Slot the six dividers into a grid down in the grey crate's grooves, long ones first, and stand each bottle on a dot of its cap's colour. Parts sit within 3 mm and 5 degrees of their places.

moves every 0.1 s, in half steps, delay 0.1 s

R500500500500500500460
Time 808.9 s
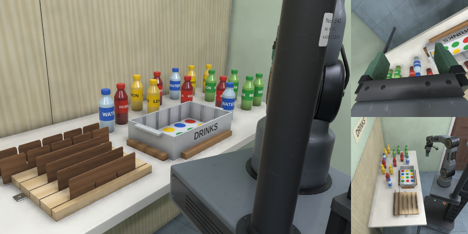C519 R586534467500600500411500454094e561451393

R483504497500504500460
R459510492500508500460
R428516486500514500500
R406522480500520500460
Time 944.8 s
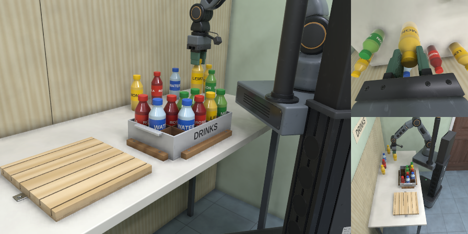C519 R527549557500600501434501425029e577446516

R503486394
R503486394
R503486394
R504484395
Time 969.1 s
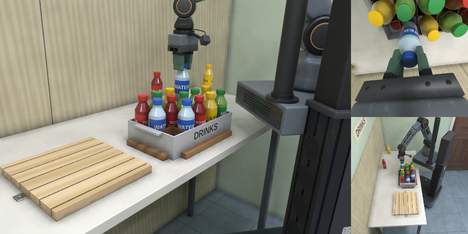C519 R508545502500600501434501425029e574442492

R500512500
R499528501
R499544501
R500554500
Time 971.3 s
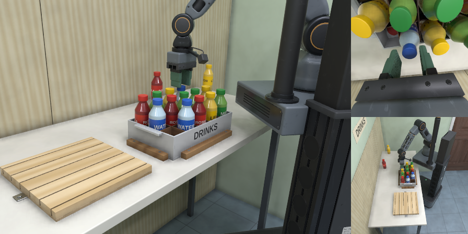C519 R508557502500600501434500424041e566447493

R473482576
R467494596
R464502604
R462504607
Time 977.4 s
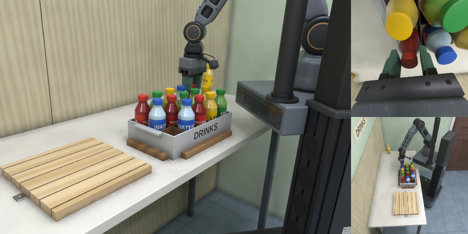C519 R518564513499600501434501425040e568446498

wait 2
R500470500500500500508
R501444504
R507444524
R513462548
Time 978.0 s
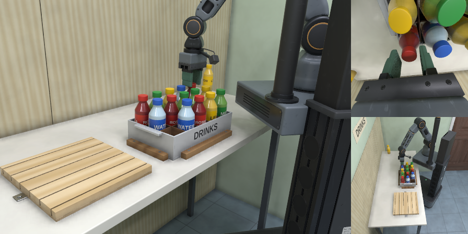C519 R518558513499600501434501424040e572444498

R519480577
R525492595
R528498607
R527502608
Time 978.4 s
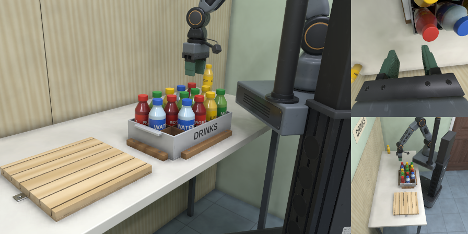C519 R522553528499600501434500424048e576442502

R527504608
R528504607
R529504608
R529504608
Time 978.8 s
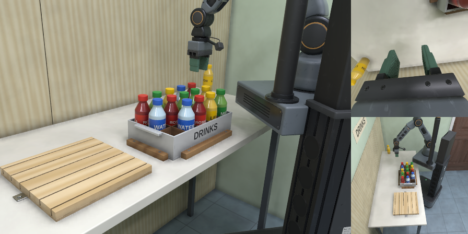C519 R528554551500600501434500425048e577445513

R527504608
R527504608
R528504607
R528502607
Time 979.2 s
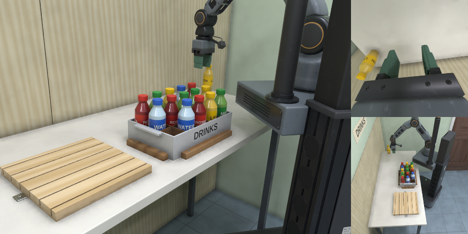C519 R534554574500600501434500425048e577451524

R528502607500500500500
R527504605
R528504607
R527504608501500499500
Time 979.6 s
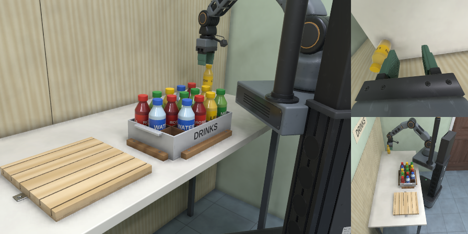C519 R540555596500600500434500425048e578459536

R528504607
R525506601
R520510578
R513514554
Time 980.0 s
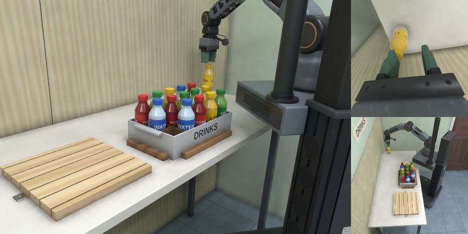C519 R545556619500600500434500425048e580473548

R507510527
hold
hold
hold
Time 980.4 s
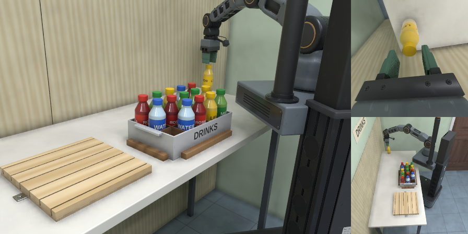C519 R547558626500600500434500425048e580481553

R499516501500500500494
R499534501
R499540501
R500534500
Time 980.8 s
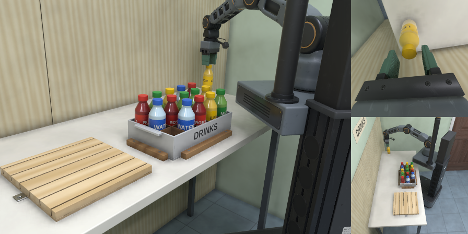C519 R547561626500600500434500425048e580483553

R500520500
hold
hold
R501500499500500500460
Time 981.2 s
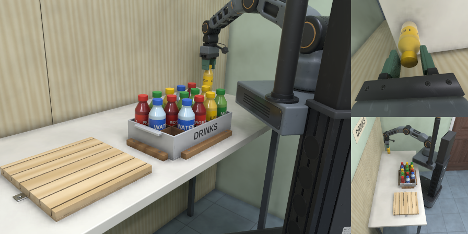C519 R547566626500600500434500425042e579485554

R501500499500500500460
R500500500500500500467
hold
R500496500
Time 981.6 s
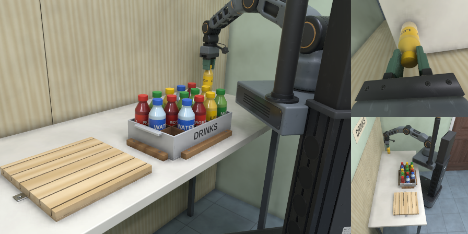C519 R547566626500600500434500425029e580485554

R500488500
R499474496
R495454477
R488438453
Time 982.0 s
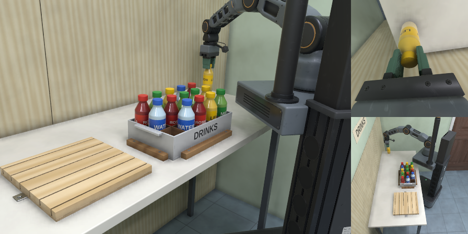C519 R547564626500600500434500425029e580483553

R480440428
R476450409
R475460399
R475464396
